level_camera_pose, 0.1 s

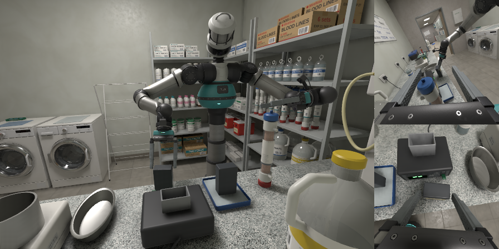R -104 327 604, -1 84 -54, -100 0 1, 80. L 313 110 663, -99 12 -4, -1 28 96, 80. Camera 435, -1 26 96, 100 3 0
R474582401499584446400500501080 L578528416401512496499528596080

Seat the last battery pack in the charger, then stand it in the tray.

R474587398499584445400501502080
